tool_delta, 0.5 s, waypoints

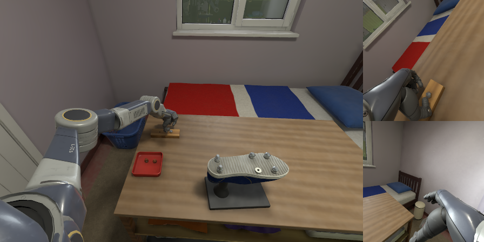R 565 263 -21, 15 79 60, 87 -39 30, 96, tips 15 -12 123, 21 106 124, 4 106 125, -13 107 122, -28 104 102. L -55 590 663, 0 100 0, -53 0 -85, 16, tips 17 -25 107, 17 -68 108, 6 -43 74, -10 -40 66, -21 -39 59. Base. Head 22 39. Camera 637, 0 63 77, 100 0 0

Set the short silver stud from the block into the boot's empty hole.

R500500500 L499500530500500501501t500501500i500500500r500500500l500501499
